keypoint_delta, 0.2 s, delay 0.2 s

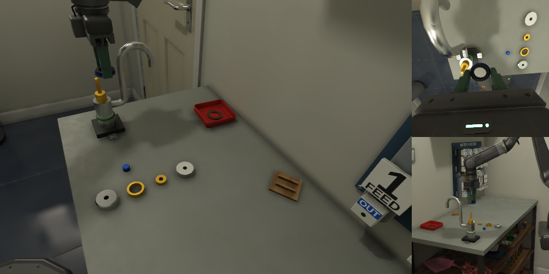R -220 267 531, -1 100 -2, 50 -1 -87, 45. Base. Camera 481, 5 66 75, 100 -7 0

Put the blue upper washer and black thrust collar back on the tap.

R458521534505500500500502508
